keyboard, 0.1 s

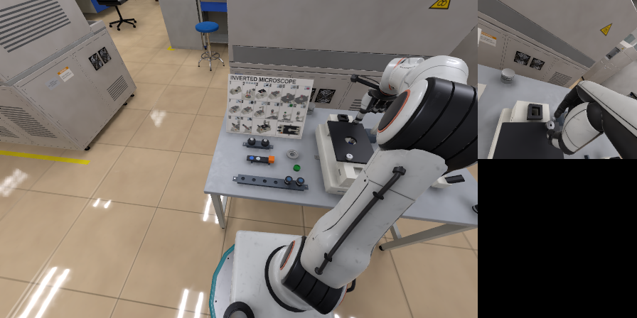R 547 522 627, 0 100 0, 61 0 79, 17, tips 21 39 176, 22 93 177, 9 62 104, -14 57 93, -30 55 84. Base. Camera 1435, 0 80 60, 100 0 0

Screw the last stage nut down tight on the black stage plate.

> f5 z6
